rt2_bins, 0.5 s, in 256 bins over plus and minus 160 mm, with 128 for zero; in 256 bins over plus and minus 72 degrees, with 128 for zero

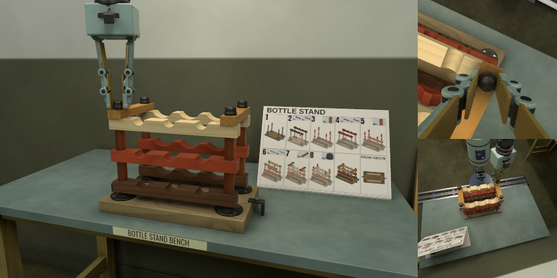R 675 46 321, 0 0 -100, -28 96 0, 31. Base. Camera -90 -447 412, 93 28 -23, 29 -96 0

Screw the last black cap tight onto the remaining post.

0 128 128 128 128 128 128 189 128 128 128
